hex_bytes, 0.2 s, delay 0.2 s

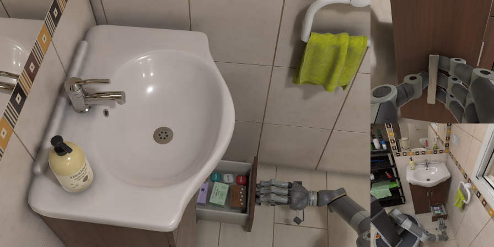R 209 1587 696, -98 11 15, -11 -99 1, 5, tips 0 -15 175, 30 13 178, 0 13 177, -30 14 177. Camera 1709, -4 84 54, 100 5 0

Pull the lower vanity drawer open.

8007FE7E9800800800F8C80074484E800863823800860825800863825
